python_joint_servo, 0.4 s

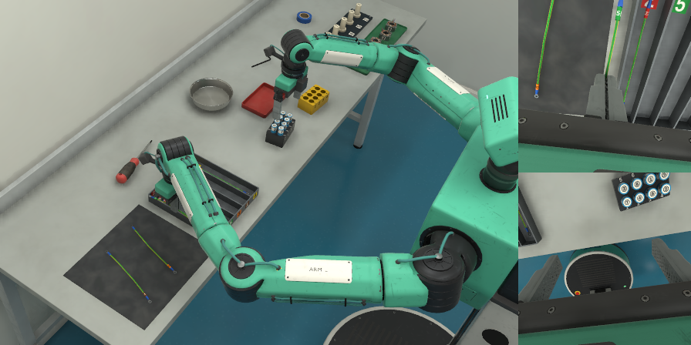R joints 86 30 -71 84 84 -107 52, 664 -167 212, 0 0 -100, 0 -100 0, 110. L joints 78 30 -71 64 75 -96 29, 749 256 90, 0 0 -100, -5 -100 0, 1. Torso joints 579. Camera 96 1085 1364, 31 -61 -73, -84 -53 9
right.servo_j([1.504, 0.528, -1.237, 1.462, 1.473, -1.861, 0.909])
right.gripper.move(0.110)
left.servo_j([1.355, 0.521, -1.245, 1.118, 1.302, -1.675, 0.502])
left.gripper.move(0.001)
torso.move(0.579)

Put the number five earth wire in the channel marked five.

left.servo_j([1.359, 0.392, -1.259, 1.095, 1.292, -1.674, 0.657])
left.gripper.move(0.000)
